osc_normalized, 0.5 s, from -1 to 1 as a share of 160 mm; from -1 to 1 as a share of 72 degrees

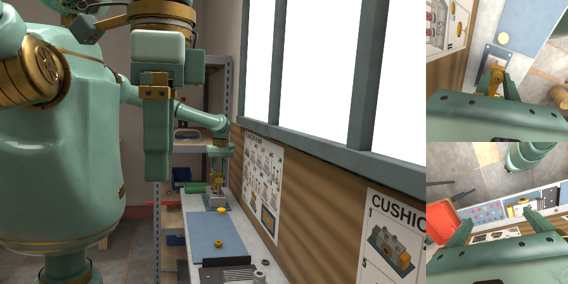R 276 -402 414, 0 0 -100, 0 100 0, 110. L 458 465 154, -1 0 -100, -98 -17 1, 27. Base. Camera 299 -715 480, 11 98 -16, 99 -10 3

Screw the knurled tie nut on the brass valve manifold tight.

[0.000, 0.000, 0.000, 0.000, 0.000, 0.000, -1.00, 0.003, 0.002, -0.001, -0.001, 0.001, -0.765, 0.99, 0.000, 0.000, 0.000]
